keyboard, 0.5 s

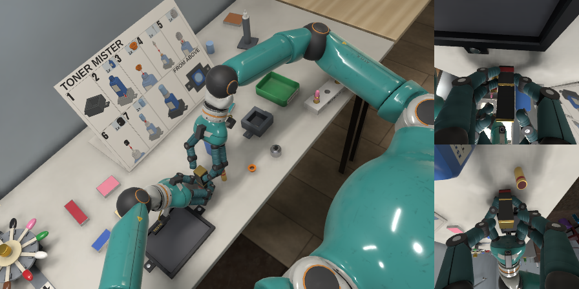R -149 783 492, -33 85 -41, 76 -2 -65, 36, tips 0 -27 145, 12 26 147, -12 26 146. L -158 842 483, 48 68 55, -76 1 65, 18, tips 0 17 145, 12 -18 146, -12 -18 146. Base. Camera 1665, -11 81 58, 99 14 0

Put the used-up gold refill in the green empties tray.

R> d21 r22 w7 i14 l12 L> x15
